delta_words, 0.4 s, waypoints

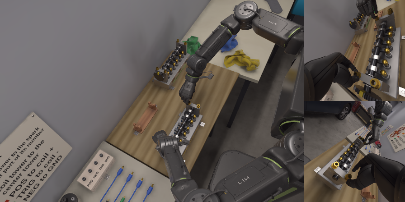R 93 939 613, 2 100 3, -52 4 -85, 13, tips 13 21 105, 13 58 105, 5 36 62, -8 34 55, -18 33 50. L -39 955 395, 2 100 -3, 37 -3 -93, 1, tips 9 -30 103, 14 -48 105, 6 -38 52, -8 -36 47, -18 -35 43. Base. Camera 1108, -8 83 55, 99 10 0

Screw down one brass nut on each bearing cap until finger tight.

R down 1 ccw 28 close 1t500500500i500500500m500500500r500500500l500500500 L left 1 up 3 away 1 tipaway 0 open 1t500502500i500498500m500500500r500501500l501501501 B500500500
